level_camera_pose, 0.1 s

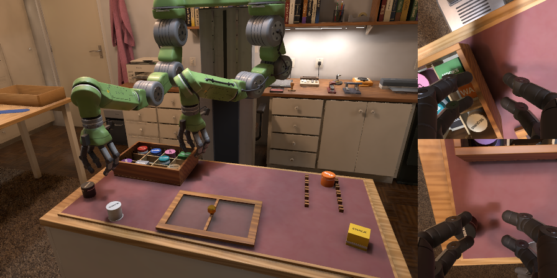R -368 453 823, 0 100 -1, 95 0 -32, 38, tips 18 -27 147, 18 27 147, -18 27 147, -18 -27 147. L -69 451 938, 2 99 11, 73 6 -68, 38, tips 18 27 146, 18 -27 147, -18 -27 147, -18 26 146. Base. Camera 1374, -1 40 92, 100 3 0
R408613456500600499595500468038t500500500i500500500m500500500r500500500 L483613485502599511573506432038t500500500i500500500m500500500r500500500 B500500500

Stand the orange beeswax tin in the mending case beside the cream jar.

R416613442500600498595499468038 L497613476503599510563505422038r500499500
